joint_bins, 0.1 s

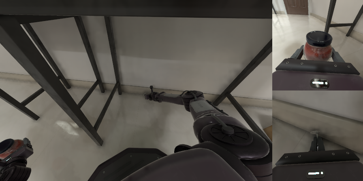R joints 53 47 -96 47 0 -6 -81, 675 -475 19, 76 -10 -64, -13 -99 0, 3. L joints 67 74 -121 106 48 -53 -99, 547 448 196, 85 44 -28, 46 -89 0, 87. Torso joints 21. Base. Head -29 43. Camera 126 -40 737, 64 -35 -68, -48 -88 0

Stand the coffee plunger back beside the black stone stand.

128 130 128 130 128 127 128 0 128 128 128 128 128 128 128 179 128 128 128 128 128 128
